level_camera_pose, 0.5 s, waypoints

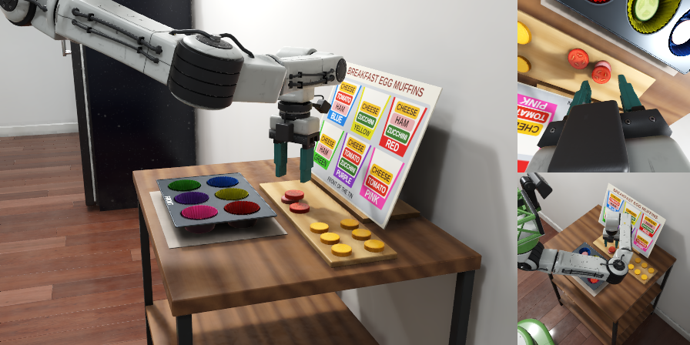R 74 369 1148, 0 100 0, -80 0 60, 52. Base. Camera 442, 0 31 95, 100 0 0
R518592537500600500420500560052 B500500500

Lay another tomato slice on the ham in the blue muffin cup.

R519594537500600500427500568052
